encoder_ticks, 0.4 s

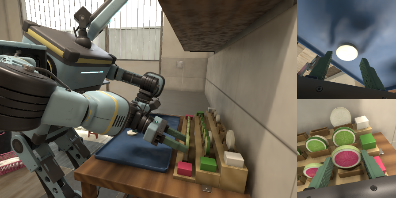R joints 115 42 -111 118 1 -74 -75, 614 -175 74, 94 0 -34, 0 -100 0, 58. L joints 102 16 -79 104 92 -91 -59, 384 -22 40, -28 -18 -94, 57 -82 -1, 57. Torso joints 373. Base. Camera 619 -645 310, -25 94 -21, 96 27 3
3357,2523,788,3389,2063,1209,1196,58,3209,2231,1154,3226,3098,1017,1374,57,373,0,0,2048

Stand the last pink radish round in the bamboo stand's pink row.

3341,2518,786,3382,2044,1203,1210,56,3196,2231,1145,3221,3085,1026,1366,57,373,0,0,2048
